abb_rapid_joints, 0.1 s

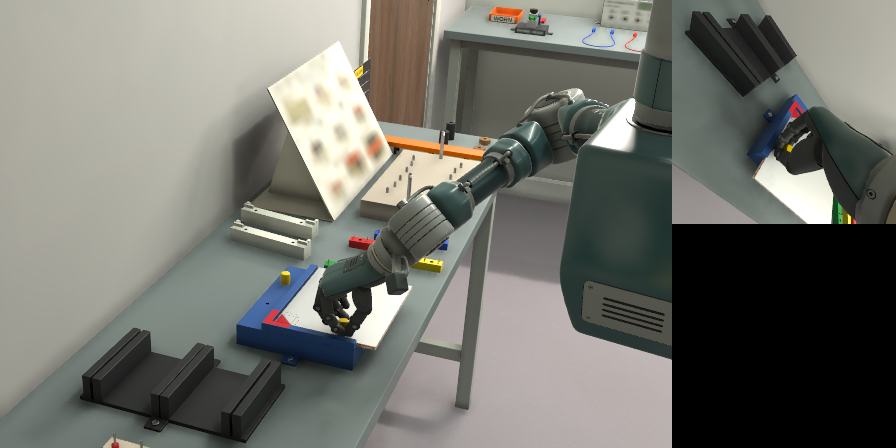R joints 65 52 -97 121 23 -66 65, 474 -119 57, 6 -17 -98, 95 32 0, 0, tips 17 41 123, 22 49 123, 3 61 126, -13 51 122, -27 53 109. Torso joints 734. Base. Camera -92 982 815, 43 -80 -43, -87 -49 4
MoveAbsJ [65.4,52.0,-97.2,121.3,23.1,-66.0,65.2], vmax, fine, tool0;
g_MoveTo 0.0;
Set_thumb [17.3,40.6,122.7];
Set_index [21.6,49.0,123.0];
Set_middle [2.8,61.1,125.7];
Set_ring [-13.0,50.9,122.0];
Set_little [-27.2,52.6,109.3];
Set_torso [734.5];
Set_base [0.0,0.0,0.0];

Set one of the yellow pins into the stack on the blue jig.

MoveAbsJ [65.6,52.1,-97.0,121.7,23.6,-66.4,64.9], vmax, fine, tool0;
Set_thumb [18.0,63.9,111.9];
Set_index [20.3,40.3,118.9];
Set_middle [4.1,50.1,121.3];
Set_ring [-13.0,50.8,122.1];
Set_little [-27.3,52.6,109.3];
